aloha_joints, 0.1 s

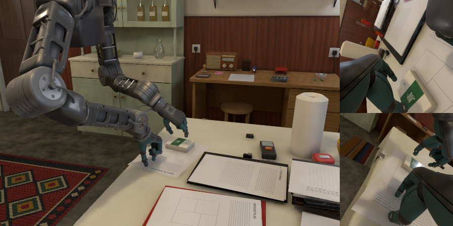R joints -8 53 -52 115 27 -31 -4, 256 -142 15, 0 0 -100, 52 85 0, 20, tips 13 23 124, 15 73 125, 6 43 75, -10 40 66. L joints -1 9 -58 101 -36 -72 23, 369 -13 70, 23 41 -88, -86 51 1, 35, tips 15 -12 124, 15 -81 125, 6 -44 74, -10 -40 66. Torso joints 472. Base. Camera 322 -1153 539, 1 95 -32, 100 -1 -1
[-0.011, 0.152, -1.007, 1.762, -0.624, -1.251, 0.409, 0.36, 0.015, -0.012, 0.124, 0.015, -0.081, 0.125, 0.006, -0.044, 0.074, -0.010, -0.040, 0.066, -0.137, 0.927, -0.904, 2.014, 0.473, -0.533, -0.070, 0.21, 0.013, 0.023, 0.124, 0.015, 0.073, 0.125, 0.006, 0.043, 0.075, -0.010, 0.040, 0.066, 0.472, 0.000, 0.000, 0.000]

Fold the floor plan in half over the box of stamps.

[-0.012, 0.154, -1.007, 1.765, -0.625, -1.252, 0.408, 0.36, 0.015, -0.013, 0.124, 0.015, -0.082, 0.126, 0.006, -0.044, 0.075, -0.010, -0.040, 0.066, -0.202, 0.896, -0.866, 2.019, 0.387, -0.540, -0.011, 0.22, 0.016, 0.023, 0.124, 0.015, 0.074, 0.125, 0.006, 0.043, 0.074, -0.010, 0.040, 0.066, 0.472, 0.000, 0.000, 0.000]
